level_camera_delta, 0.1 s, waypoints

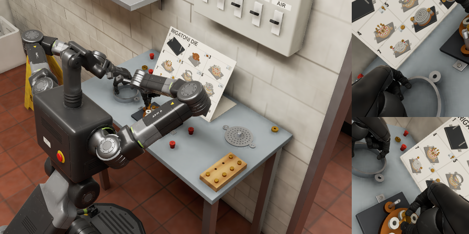R -121 1151 1377, 1 100 -1, 30 1 95, 4, tips 16 32 124, 16 58 126, 7 45 63, -10 43 56, -22 42 51. L -246 1199 1530, 3 100 1, -88 3 -47, 40, tips 15 -9 125, 16 -84 126, 7 -44 74, -10 -40 66, -21 -39 59. Base. Camera 1245, 0 67 74, 100 0 0

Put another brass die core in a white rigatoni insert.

R497512502500500500497t501507498i501493498m500500501r500500501l500500500 L501500500500500500501t500501500i500500500m500500500r500500500l500499499 B500500500
